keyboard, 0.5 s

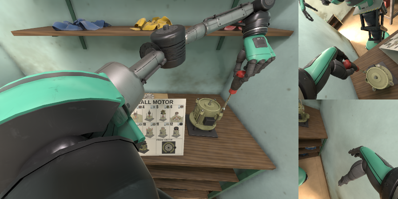R 420 106 -261, 0 100 0, 76 0 66, 96, tips 15 -12 123, 21 106 124, 4 106 125, -13 107 122, -28 104 102. L 345 196 371, 9 99 8, 6 -9 99, 14, tips 17 -26 124, 15 -66 125, 7 -45 63, -10 -43 56, -22 -42 51. Base. Head 57 39. Camera 587, 0 63 77, 100 1 0

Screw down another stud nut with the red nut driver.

L> r5 k3 q17 l2 x14 thumb -1 0 0
